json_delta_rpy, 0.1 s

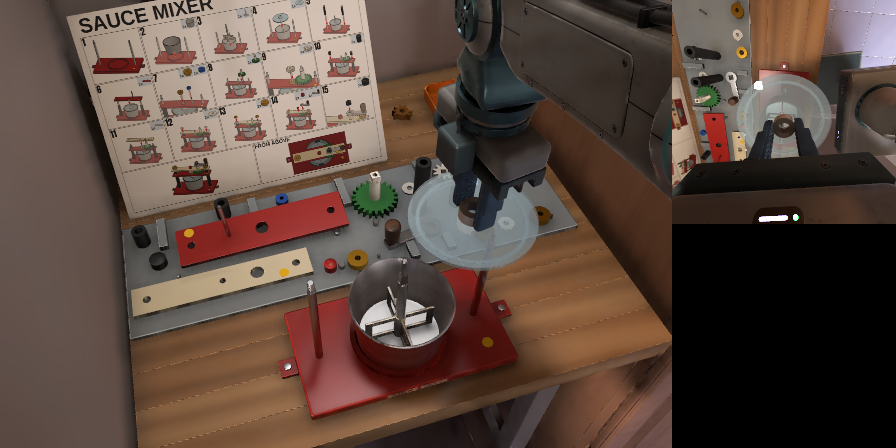R 381 -89 1124, 0 0 -100, -100 1 0, 28. Camera 60 196 1599, 59 -24 -77, -42 -91 -4

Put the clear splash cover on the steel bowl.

{"arm": {"position": {"x": 4.0, "y": 19.6, "z": -7.1}, "rotation": {"roll": -0.1, "pitch": 0.0, "yaw": -2.3}, "grip": 0.00}}
